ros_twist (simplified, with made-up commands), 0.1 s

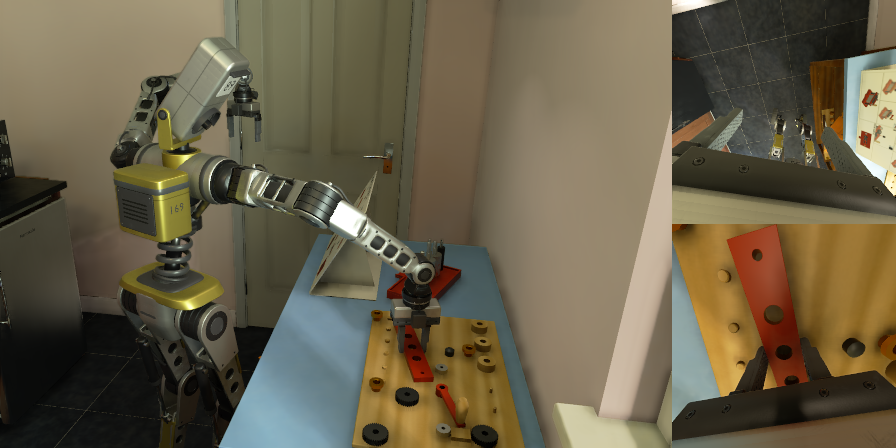R 112 -672 883, 0 0 -100, 60 -80 0, 44. L 498 179 1226, 0 0 -100, 0 -100 0, 110. Base. Camera -972 -1106 1626, 80 49 -35, 53 -85 3

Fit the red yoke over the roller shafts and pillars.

right_twist: {linear: {x: 0.034, y: 0.010, z: 0.051}, angular: {x: 0.01, y: 0.00, z: -0.09}}
right_gripper: {position: 0.034}
left_twist: {linear: {x: 0.000, y: 0.000, z: 0.000}, angular: {x: 0.00, y: 0.00, z: 0.00}}
left_gripper: {position: 0.110}
cmd_vel: {linear: {x: 0.000, y: 0.000}, angular: {z: 0.00}}
